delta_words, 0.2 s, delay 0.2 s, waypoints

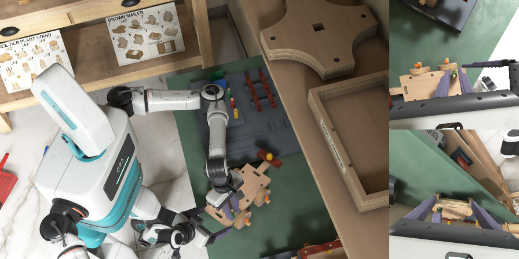R -116 1526 688, 49 70 53, -74 0 68, 110. L -51 1486 691, 12 98 -13, -67 -1 -74, 26. Base. Camera 1587, -10 81 57, 99 12 0

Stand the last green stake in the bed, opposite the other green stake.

R right 0 tipaway 1 tipright 1 close 10 L up 22 tipaway 0 B500500500
